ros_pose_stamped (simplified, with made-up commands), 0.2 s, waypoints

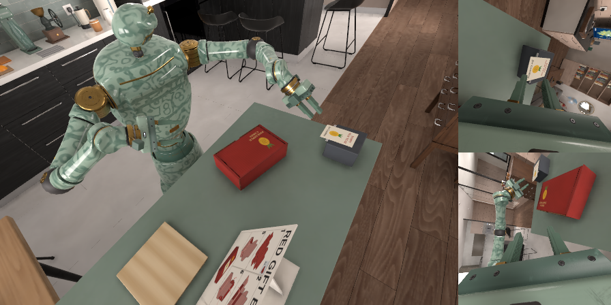R 485 -102 218, 30 89 -36, 40 -46 -79, 50. L 740 332 141, 74 18 -64, 63 14 76, 31. Base. Camera 1008 -285 674, -53 38 -76, 69 71 -12
right_pose: {position: {x: 0.4849, y: -0.1020, z: 0.2176}, orientation: {x: -0.819, y: -0.096, z: -0.241, w: 0.512}}
right_gripper: {position: 0.0497}
left_pose: {position: {x: 0.7404, y: 0.3325, z: 0.1414}, orientation: {x: 0.565, y: 0.709, z: 0.334, w: 0.257}}
left_gripper: {position: 0.0306}
base: {forward: 0.0000, left: 0.0000, turn_left: 0.000}

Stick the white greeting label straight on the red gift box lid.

right_pose: {position: {x: 0.4848, y: -0.1019, z: 0.2177}, orientation: {x: -0.819, y: -0.096, z: -0.241, w: 0.512}}
left_pose: {position: {x: 0.7431, y: 0.3325, z: 0.1345}, orientation: {x: 0.568, y: 0.707, z: 0.333, w: 0.258}}
base: {forward: -0.0001, left: 0.0000, turn_left: 0.000}
